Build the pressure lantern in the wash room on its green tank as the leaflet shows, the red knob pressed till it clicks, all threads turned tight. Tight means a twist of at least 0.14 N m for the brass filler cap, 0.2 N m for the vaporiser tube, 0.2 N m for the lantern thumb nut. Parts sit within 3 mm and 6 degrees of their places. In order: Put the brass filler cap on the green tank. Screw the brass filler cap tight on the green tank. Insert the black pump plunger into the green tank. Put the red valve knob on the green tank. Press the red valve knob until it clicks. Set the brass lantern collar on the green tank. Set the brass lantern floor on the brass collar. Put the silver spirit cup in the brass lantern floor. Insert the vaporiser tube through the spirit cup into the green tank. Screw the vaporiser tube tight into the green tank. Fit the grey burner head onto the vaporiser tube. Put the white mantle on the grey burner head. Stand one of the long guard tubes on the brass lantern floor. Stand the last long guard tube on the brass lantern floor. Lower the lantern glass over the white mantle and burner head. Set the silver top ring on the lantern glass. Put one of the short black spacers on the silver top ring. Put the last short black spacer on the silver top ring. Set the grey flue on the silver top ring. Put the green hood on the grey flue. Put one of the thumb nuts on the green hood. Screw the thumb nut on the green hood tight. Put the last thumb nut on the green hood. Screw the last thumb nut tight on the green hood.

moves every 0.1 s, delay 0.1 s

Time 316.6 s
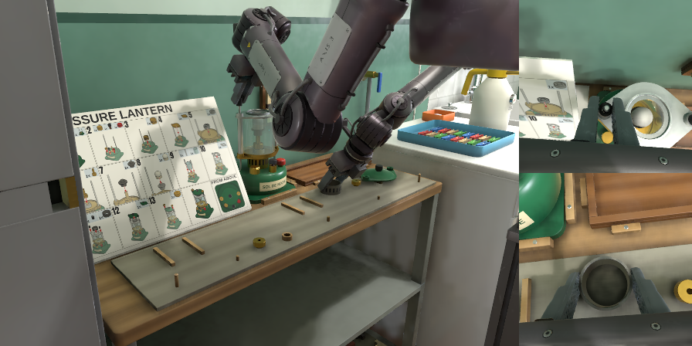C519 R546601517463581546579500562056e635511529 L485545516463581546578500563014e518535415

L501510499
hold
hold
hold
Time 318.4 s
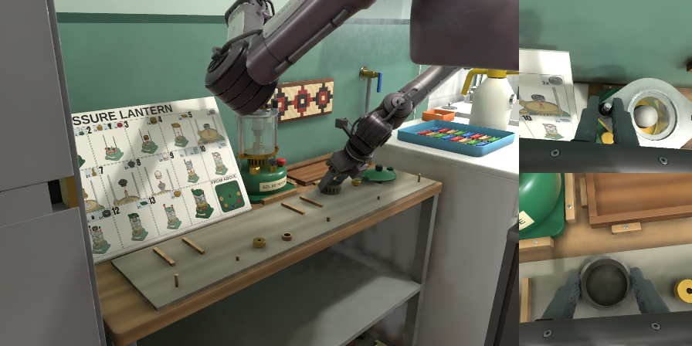C519 R546601517463581546579500562056e635511529 L486548516463581546578500563014e491516415

Le480471501
Le483470502
Le485470503
Le487471504
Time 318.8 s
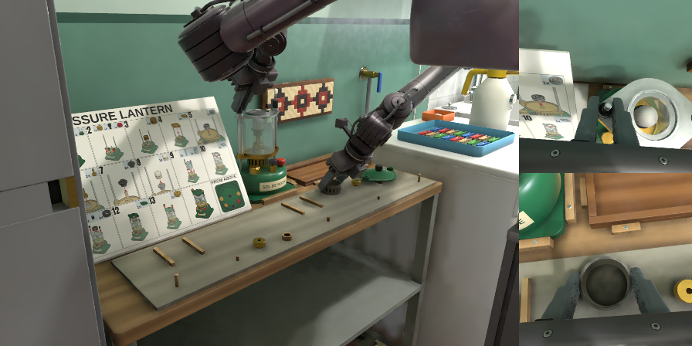C519 R547601517463581546579500562056e635511529 L485548516463581546578500563014e482504415

Le489470505
L501500499500500500510e491473505
Le495482504
hold
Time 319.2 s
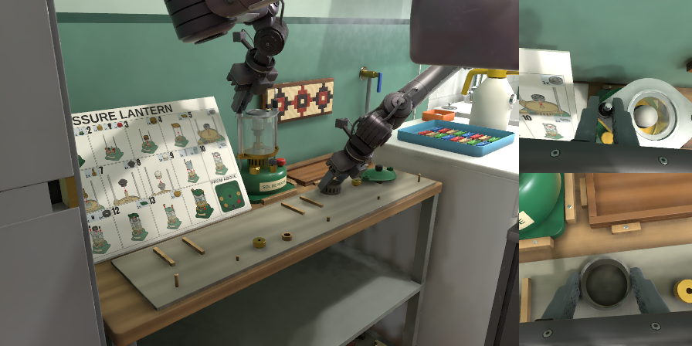C519 R546601517463581546579500562056e635511529 L485548516463581546578500563014e477491416

hold
hold
L501498500
R501496499
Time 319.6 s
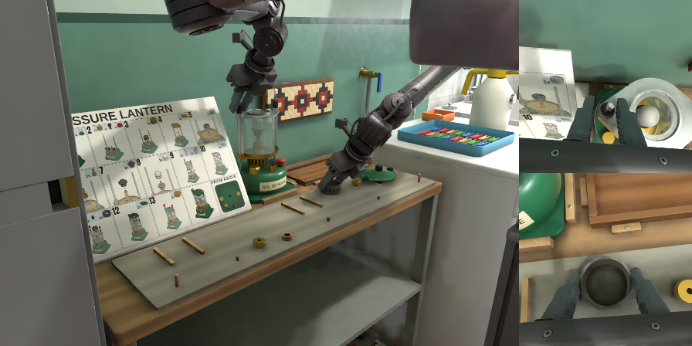C519 R546601517463581546579500562056e635511529 L485549516463581546578500563024e477489417

R501489499
R498479499500498500500
R492467498500494500500
R484457495500490500500 L502496498
